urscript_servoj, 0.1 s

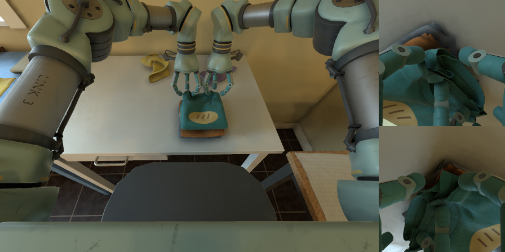R joints 108 12 -125 66 -81 93 13, 569 -106 873, -17 0 -99, -99 0 17, 42, tips 0 -29 146, 25 14 146, -25 15 146. L joints 105 0 -122 55 -81 97 15, 567 8 873, -17 0 -99, 99 -1 -17, 42, tips 0 29 146, 25 -14 146, -25 -15 147. Torso joints 261. Base. Head 0 54. Camera 100 -1 1286, 58 0 -82, 0 -100 0
servoj([1.8906, 0.2175, -2.1749, 1.1572, -1.4173, 1.6311, 0.2346]) # right
rq_move(180) # right
set_thumb([0.000, -0.029, 0.146]) # right
set_index([0.025, 0.014, 0.146]) # right
set_middle([-0.025, 0.015, 0.146]) # right
servoj([1.8409, -0.0055, -2.1288, 0.9666, -1.4067, 1.6945, 0.2678]) # left
rq_move(179) # left
set_thumb([0.000, 0.029, 0.146]) # left
set_index([0.025, -0.014, 0.146]) # left
set_middle([-0.025, -0.015, 0.147]) # left
set_torso([0.261])
set_base([0.000, 0.000, 0.0000])
set_head([-0.0015, 0.9495])

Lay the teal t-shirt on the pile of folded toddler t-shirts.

servoj([1.8937, 0.2190, -2.1686, 1.1584, -1.4389, 1.5810, 0.2666]) # right
rq_move(179) # right
set_thumb([0.000, -0.030, 0.146]) # right
set_middle([-0.026, 0.015, 0.147]) # right
servoj([1.8463, -0.0033, -2.1263, 0.9704, -1.4270, 1.6445, 0.3035]) # left
rq_move(178) # left
set_middle([-0.026, -0.015, 0.147]) # left
set_head([-0.0015, 0.9472])
